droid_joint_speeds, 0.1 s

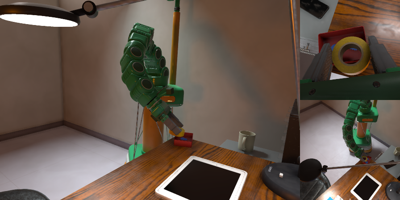R joints 44 21 -19 15 -105 -21 -119, 814 -47 63, 29 68 -67, 92 -39 1, 61. Camera 1595 -291 338, -97 15 -20, 15 99 4

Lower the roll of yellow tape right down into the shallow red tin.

[-0.04, -0.01, -0.07, 0.04, 0.21, 0.03, -0.17, 0.44]
